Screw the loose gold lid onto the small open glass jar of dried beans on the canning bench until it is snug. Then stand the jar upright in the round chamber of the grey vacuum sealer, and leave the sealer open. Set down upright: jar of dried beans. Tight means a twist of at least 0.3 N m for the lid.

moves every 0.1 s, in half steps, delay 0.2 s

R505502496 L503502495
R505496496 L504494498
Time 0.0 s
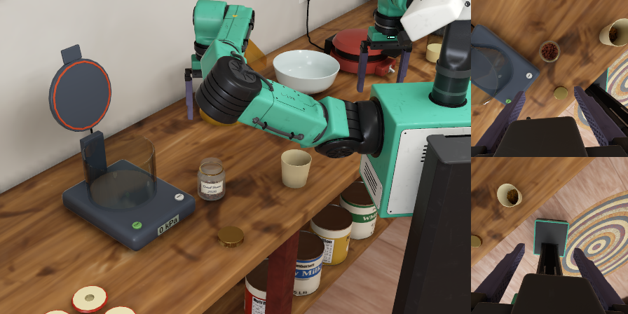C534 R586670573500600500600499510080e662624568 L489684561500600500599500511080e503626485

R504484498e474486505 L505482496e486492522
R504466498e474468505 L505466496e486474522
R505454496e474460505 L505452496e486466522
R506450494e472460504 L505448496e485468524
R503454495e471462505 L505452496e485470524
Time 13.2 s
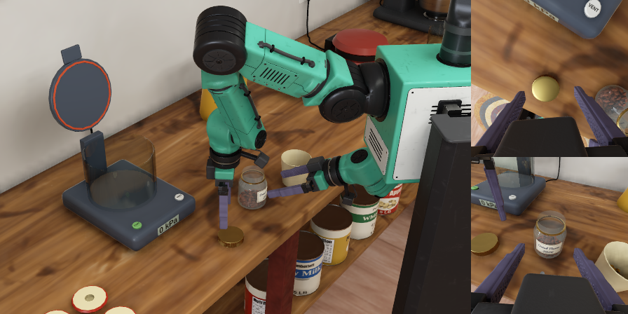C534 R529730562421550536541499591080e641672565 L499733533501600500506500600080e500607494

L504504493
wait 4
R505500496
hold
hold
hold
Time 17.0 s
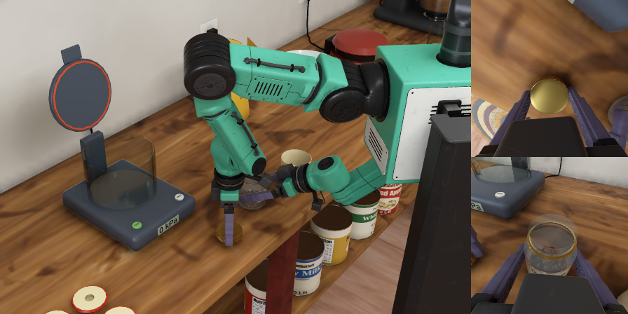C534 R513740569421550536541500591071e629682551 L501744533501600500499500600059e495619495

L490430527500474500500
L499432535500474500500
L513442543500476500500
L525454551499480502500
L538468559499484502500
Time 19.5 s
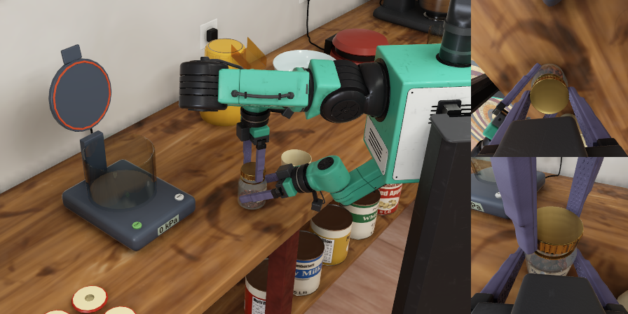C534 R513740569421550536541500591071e629682551 L515726568500600500461500592059e492633503

L504506498500582500500
L502506497500600500500
L502506497500604500500
L502506497500604500500
L502506497502604501500
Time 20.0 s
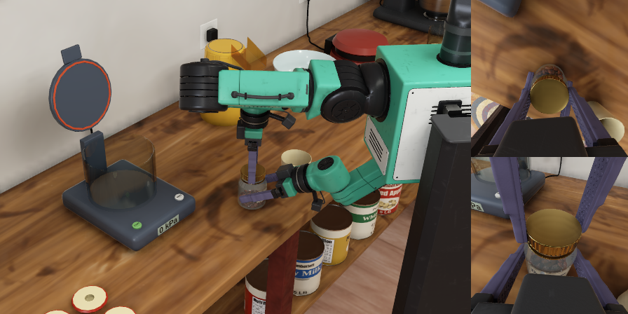C534 R513740569421550536542500591071e629682551 L515727568500600500519500598059e492634503

L502506497502604501500
L502506497500606500500
L502506497500606500500
L502504497502604501500
L502504497502604501500
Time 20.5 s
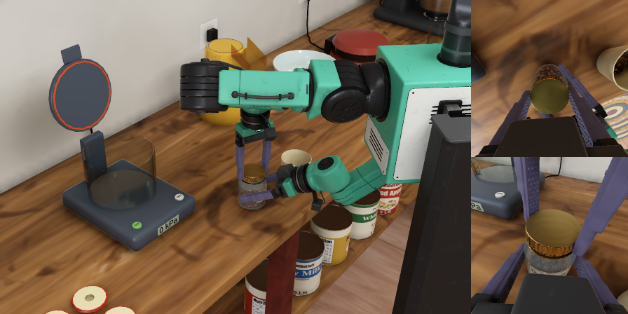C534 R513740569421550536542500591071e629682551 L515727568500600500592500540059e492634503

L501504498502606501500
L501504498502606501500
L501504498502604501500
L501504498502604501500
L501504498502604501500
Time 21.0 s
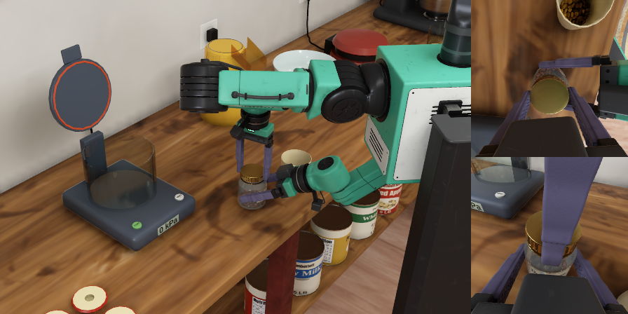C534 R513740569421550536542500591071e629682551 L515727568500600500585500447059e492634503

L501504498502604501500
L501504498502606501500
L501504498502606501500
L503502499500604500500
L503502499500604500500
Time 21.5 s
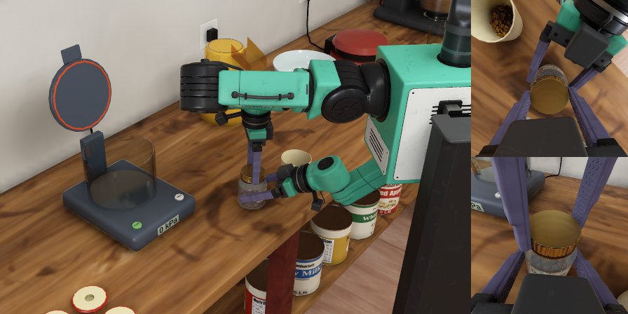C534 R513740569421550536542500591071e629682551 L515728568500600500504500400059e492635503

L504502498503606499500
R505498496 L504502498503606499500
L504502498502602501500
L503502499500582500500
L504502498501560498500
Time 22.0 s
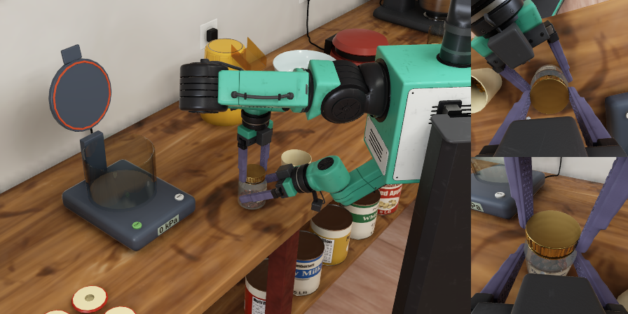C534 R513740569421550536542500591071e629682551 L515728568500600500420500439059e492634503

L504502498501534498500
L502502497
L502502497500512500500
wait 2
R503498495500488500510
hold
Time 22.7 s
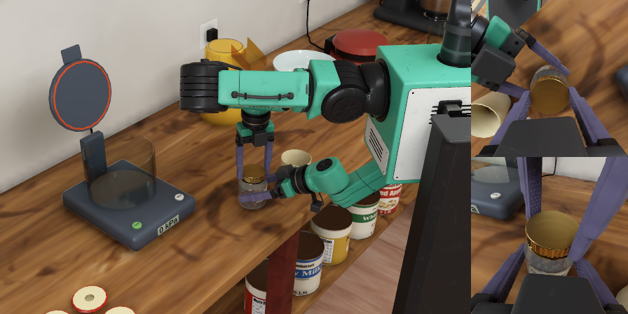C534 R513740569423550540546500589071e628682549 L515728568500600500405500467059e492635503

hold
hold
hold
hold
R505498496
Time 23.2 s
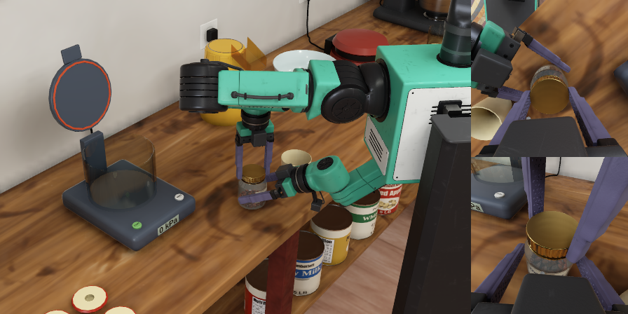C534 R513740569422550536542500591080e629682550 L515728568500600500404500472059e492635503

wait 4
R506500499
hold
hold
hold
R510500495 L501494498
R519500493 L499486497500496500500
R530498486 L495470497502492501500
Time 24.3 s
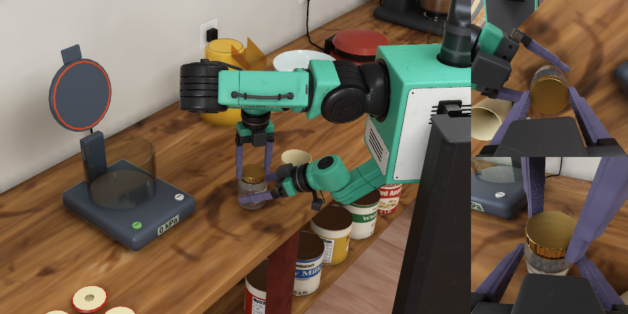C534 R513740569421550536541500591080e629682551 L515728568500600500404500472059e492635503

R538498481 L493454496502488501500
R543500480 L490438494502484501500
R542500479 L485424493500482500500
R532500482 L480412495499478502500e506476483
R521502489 L477404495499476502500
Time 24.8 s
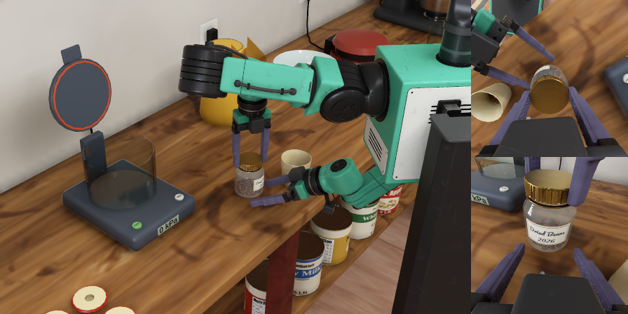C534 R521740566421550536541500591080e636683553 L513716567500600500407500462059e493625501

R510502495 L473402495500474500500
L471406494500474500500
L465414492500472500500
L455426493499470502500
L443442490499470502500
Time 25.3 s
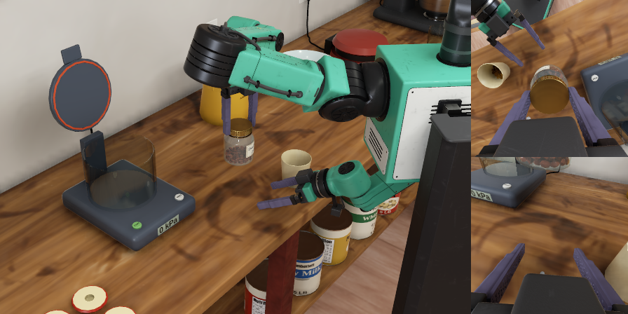C534 R524741564421550536541500591080e640683554 L505692567500600500419500442059e498614493

L434458489500468500500
L423472487502466501500
L415486485501466503500
L408494485501464503500
L406496484499464502500
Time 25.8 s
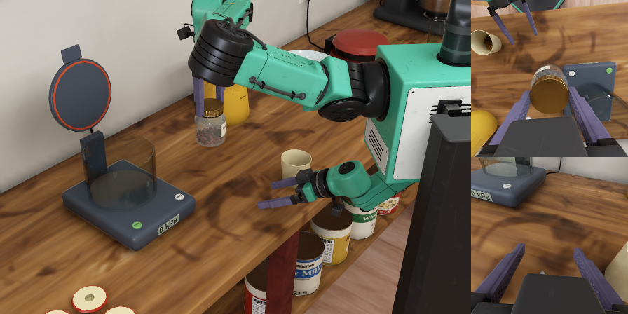C534 R524740564421550536541500591080e640683554 L489680565501600500438501422059e500610488

L408498485498464503500
L408498485500466504500
L411498485501466503500
L416498483501466503500
L440500484500474504500
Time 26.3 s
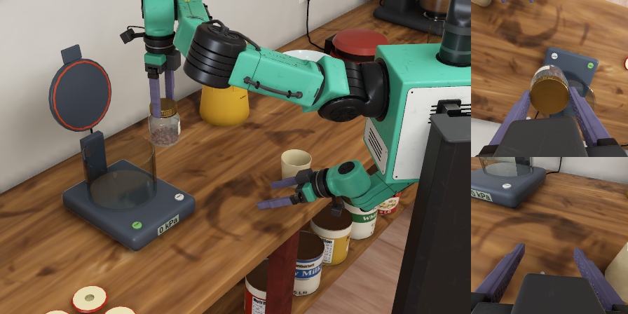C534 R524741564421550536541500591080e640683554 L460679562501600500470500405059e498613492

L465502485498484503500
L479500485499488502500e482552543
L484500483500488500500e489534545
Re478494501 L482502477498486499500e494522548
L485514467496484495500e493530550
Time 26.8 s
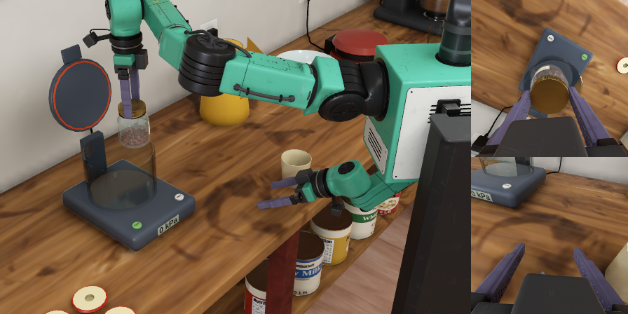C534 R524740564421550536541500591080e640683554 L444679561501600499490499400059e494621499

L483502478502486501500e498512546
L493496484504490505500e503488537
L508492486e504482531
L519494484
hold
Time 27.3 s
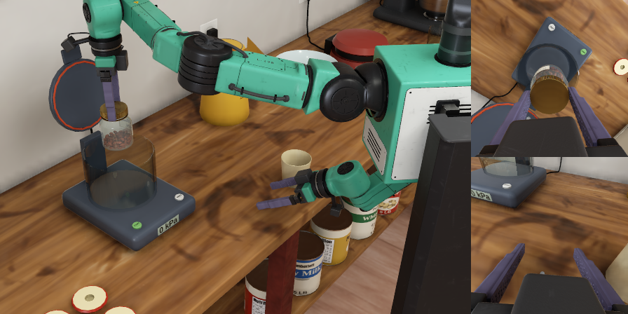C534 R524741564421550535541500591080e640683554 L435680559503600498502498400059e493624507

hold
hold
hold
R505500496
hold
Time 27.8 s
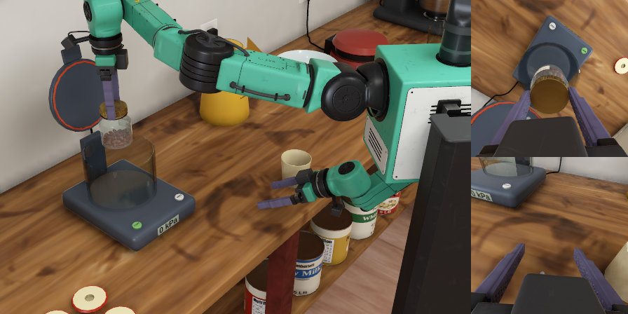C534 R524741564421550536541500591080e640683554 L435680560502600499502499400059e493624508

R506500494
hold
hold
R504500498 L523508479
L523520479
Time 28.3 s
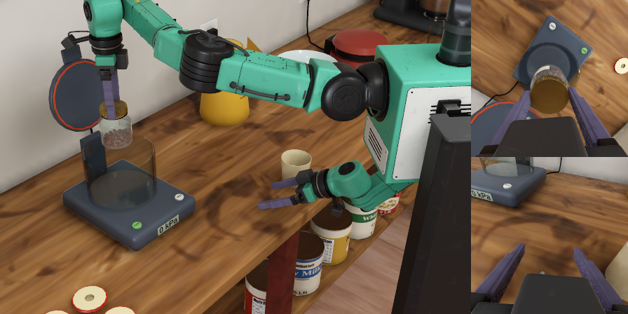C534 R524741564421550536541500591080e640683554 L435680560502600499502499400059e493624508

L523538479
L524554477498498499500
L524568477
L523572479e499522516
L523570479
